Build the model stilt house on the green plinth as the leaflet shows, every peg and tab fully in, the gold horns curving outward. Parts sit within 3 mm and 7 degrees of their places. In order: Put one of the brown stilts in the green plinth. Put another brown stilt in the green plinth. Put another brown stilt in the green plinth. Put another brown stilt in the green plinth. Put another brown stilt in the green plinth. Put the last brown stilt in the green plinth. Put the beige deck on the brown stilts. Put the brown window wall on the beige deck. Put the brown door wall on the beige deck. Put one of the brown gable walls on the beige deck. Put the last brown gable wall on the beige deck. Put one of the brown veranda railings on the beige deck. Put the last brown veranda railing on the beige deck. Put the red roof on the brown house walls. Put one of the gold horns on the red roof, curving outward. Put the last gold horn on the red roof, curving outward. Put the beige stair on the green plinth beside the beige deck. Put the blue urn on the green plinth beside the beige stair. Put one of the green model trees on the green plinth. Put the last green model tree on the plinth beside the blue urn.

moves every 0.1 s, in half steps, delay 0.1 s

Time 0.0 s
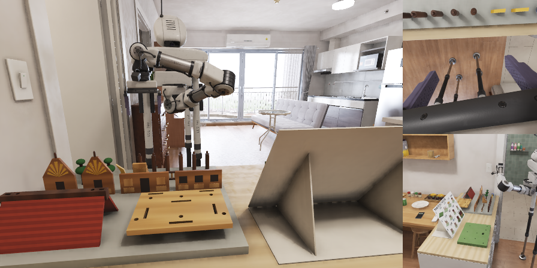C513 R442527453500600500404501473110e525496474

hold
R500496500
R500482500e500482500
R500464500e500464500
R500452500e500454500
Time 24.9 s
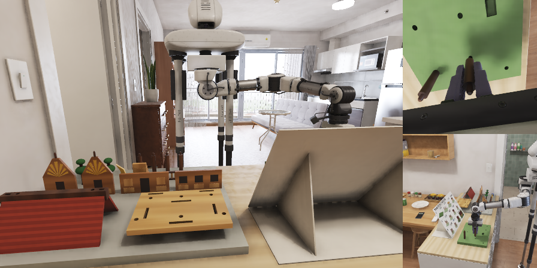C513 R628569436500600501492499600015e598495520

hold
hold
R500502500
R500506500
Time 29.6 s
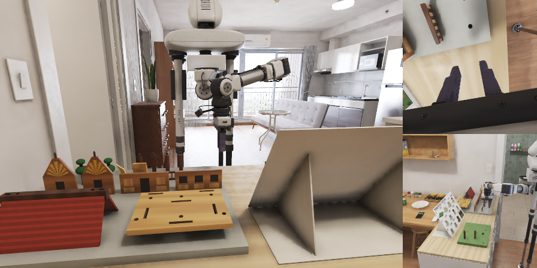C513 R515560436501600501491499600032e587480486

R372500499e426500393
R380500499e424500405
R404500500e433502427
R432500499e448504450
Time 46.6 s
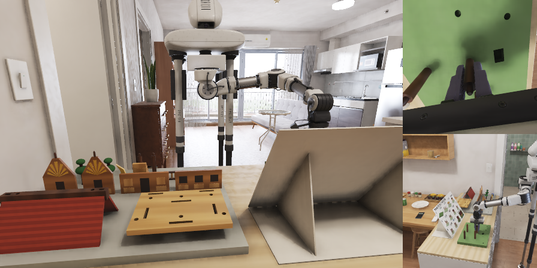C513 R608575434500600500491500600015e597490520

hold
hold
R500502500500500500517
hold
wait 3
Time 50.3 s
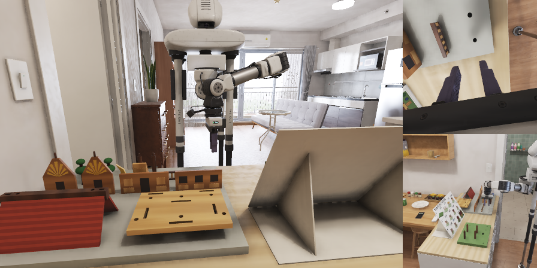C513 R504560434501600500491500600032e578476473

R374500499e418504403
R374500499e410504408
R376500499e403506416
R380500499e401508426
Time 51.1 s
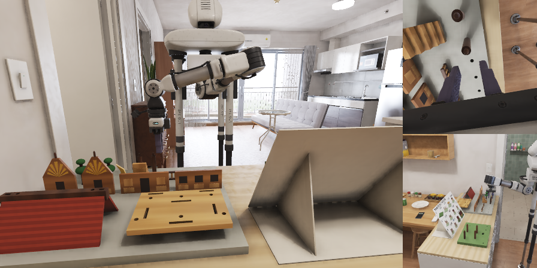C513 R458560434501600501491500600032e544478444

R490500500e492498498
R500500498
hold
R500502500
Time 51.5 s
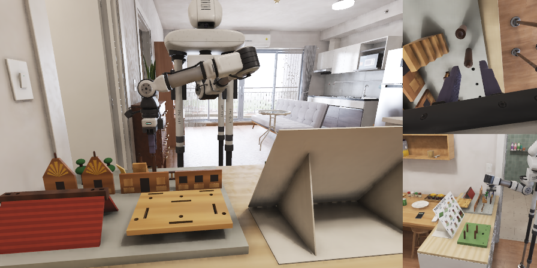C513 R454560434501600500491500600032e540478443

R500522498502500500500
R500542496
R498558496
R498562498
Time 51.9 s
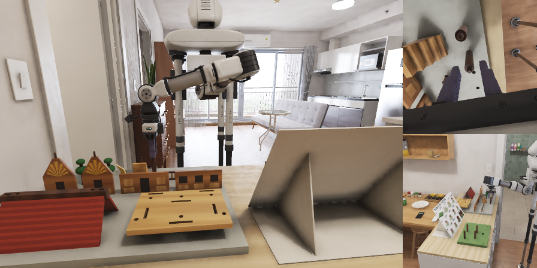C513 R454566433501600501491499600032e540481442

R500550500e492522492
R502532500
R500516500
hold
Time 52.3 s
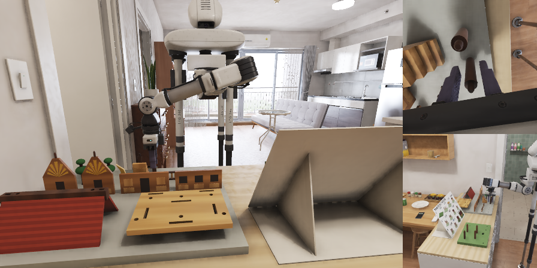C513 R454575433501600501491499600032e538487440

hold
R500498500500500500468
hold
hold
hold
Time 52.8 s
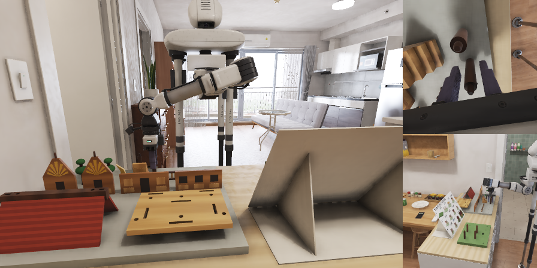C513 R453575433501600501491499600031e538487440

hold
hold
hold
hold
R500484500
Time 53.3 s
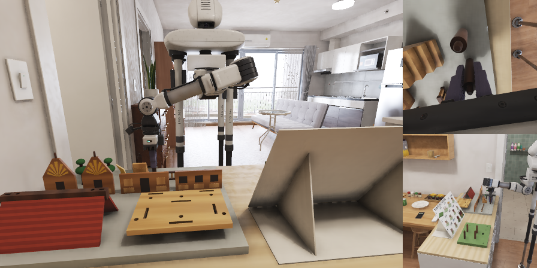C513 R454575433501600501491499600015e538487440

R504468500
R520460501
R540466502
R574478501e566474539
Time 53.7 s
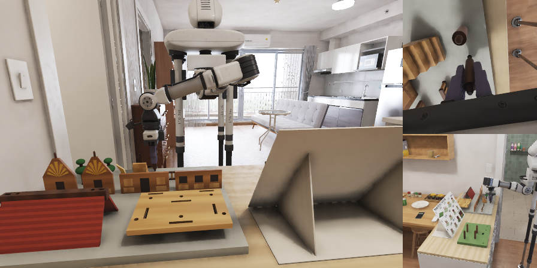C513 R455570433501600501491499600015e541484441

R602492502e588476554
R618498503500500500500e599484566
R622498503e599486576
R622498501e593486584
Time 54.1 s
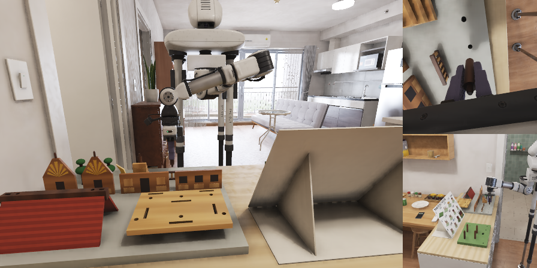C513 R474567433500600501491499600015e558479452

R620498501e584490588
R620498499e576494591
R622498495e566494593
R623498489e556496590
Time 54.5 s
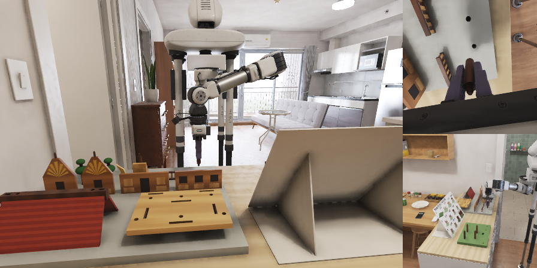C513 R503567433500600501492499600015e580477475

R621498485498500498500e549500586
R619500481e539500578
R619498477e529502567
R617498471e522506555
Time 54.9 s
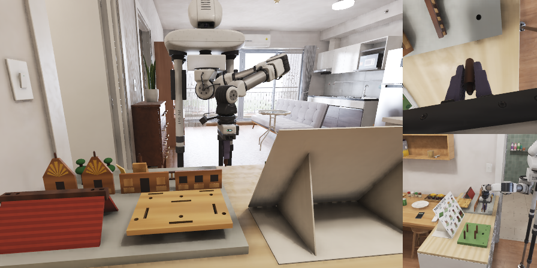C513 R526566430500600500492500600015e588477489

R615498467e518512545
R616498463500500500500e513512533
R616496461e509512520
R614496459e508514512
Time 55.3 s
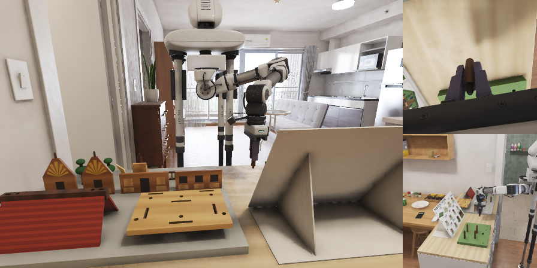C513 R550566423500600501492499600015e592479499

R612498459e506516504
R610498460e504518498
R602500464e502520492
R575514473e501522486
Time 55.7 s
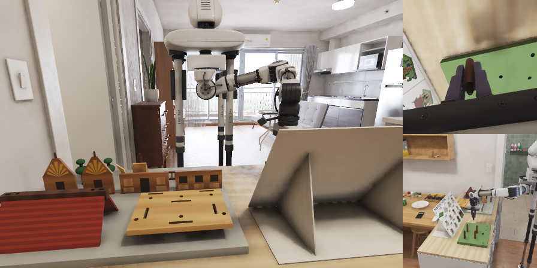C513 R574565415500600501492499600015e593483500

R547526482e500520488
R518520491
hold
R500500500
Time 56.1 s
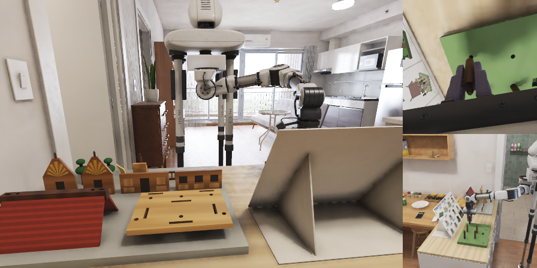C513 R586569411500600501492499600015e593487498

hold
hold
R500504502
R500508504
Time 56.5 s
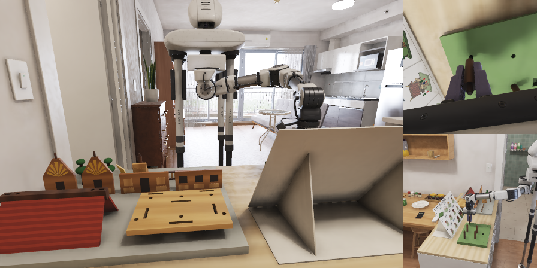C513 R586569411500600501492499600015e593487498

R502510504
R502510502
R500510500
R500512498
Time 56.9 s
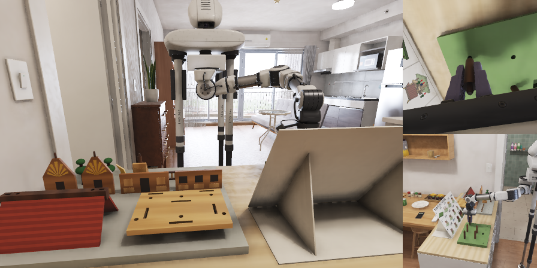C513 R586571411500600501492499600015e593488498

R500512498
R500512500
R500512500
R500514500
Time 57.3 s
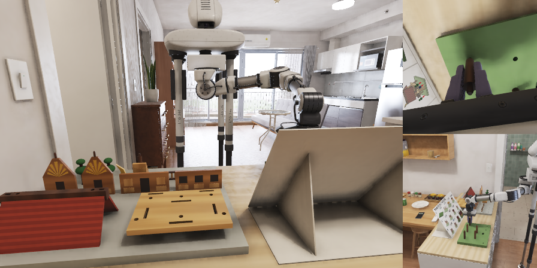C513 R586573411500600501492499600015e594490498

R500508500
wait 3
R500502500500500500517
hold
hold
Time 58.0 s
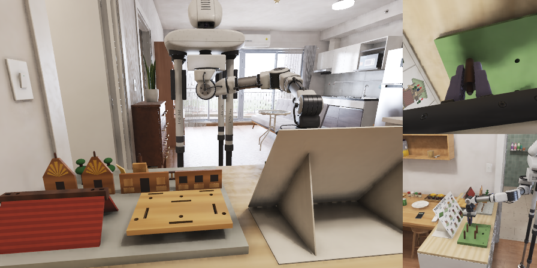C513 R586575411500600501492499600015e594491498

hold
hold
hold
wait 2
R500476500
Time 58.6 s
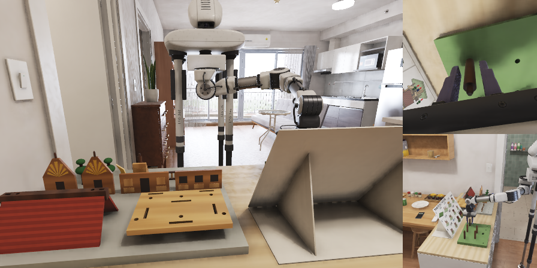C513 R586575411500600501492499600032e594491498

R498450500e498472510
R482428503e494454508
R460426506e492452508
R421450511e492462504
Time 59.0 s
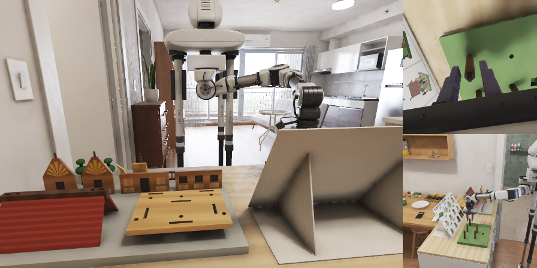C513 R585566412500600500492500600032e593485499

R391484516e492474494
R373500517e489480480
R371502517e487482473
R371500517e483486465
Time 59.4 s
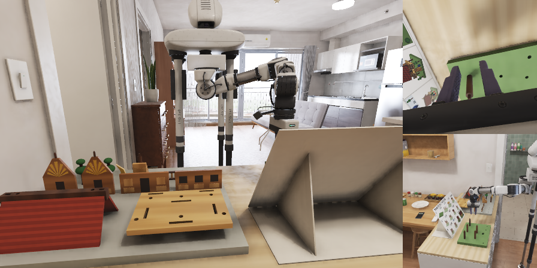C513 R564560414501600500492500600032e591479498

R373500517e480486457
R371502517e478490451
R371500519
R373500519e477522437
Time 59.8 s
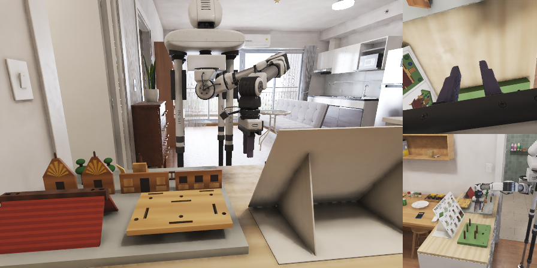C513 R533560419501600500492500600032e585475486

R373500517
R371502517
R371500519e443500420
R371500519e435496419
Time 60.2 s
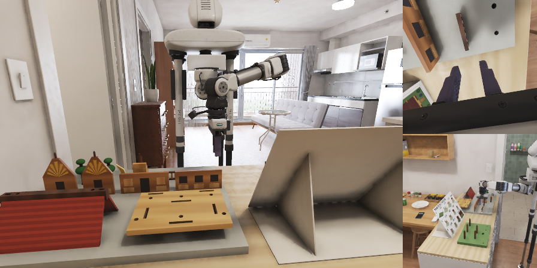C513 R510560422501600500491500600032e580479474

R373500517e425498419
R373500517e417500421
R373500519e409504424
R373500519e403504430
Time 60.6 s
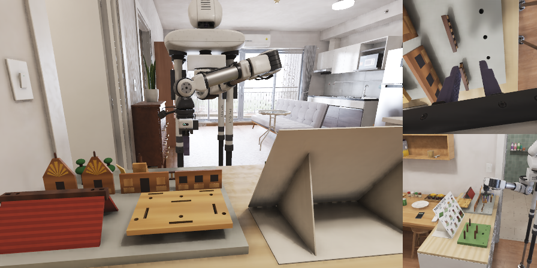C513 R479560427501600500492500600032e559478453

R373500519e397506436
R375500517e394506444
R383500517e398508454
R407500514e417508469
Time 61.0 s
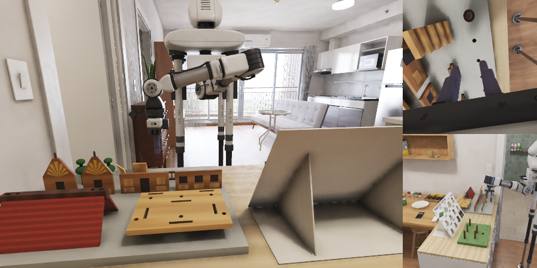C513 R453560431501600500492500600032e537479441

R434500509e441508480
R466500505e468504491
hold
R500500500
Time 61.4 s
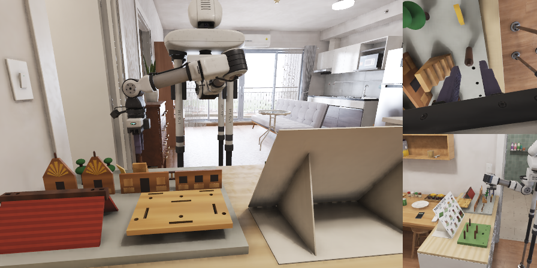C513 R441560432501600500492500600032e528480438

hold
R500504500
R500522498
R498542496
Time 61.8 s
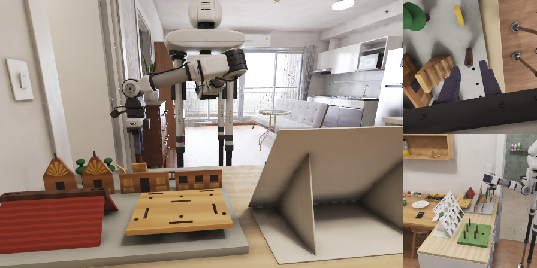C513 R441560432501600500492500600032e528480438

R498558496
R498562498e492530492
R500550500e494522494
R500534500e496516496
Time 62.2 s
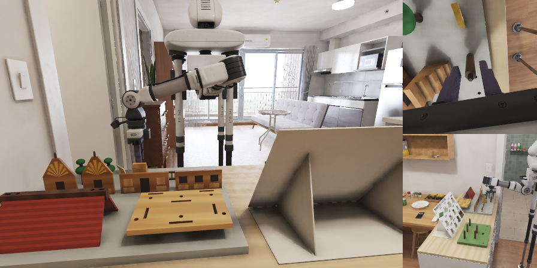C513 R441571432501600500492500600032e527487436

R500516500e500510498
Re502502500
hold
R500500500500500500468
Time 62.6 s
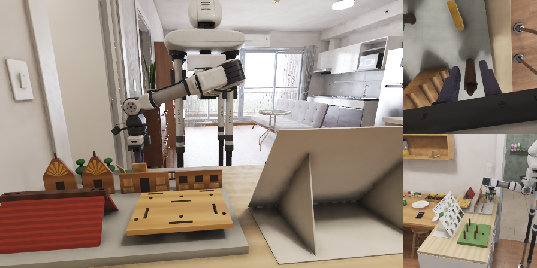C513 R441576432501600500492500600032e526489436

hold
hold
hold
hold
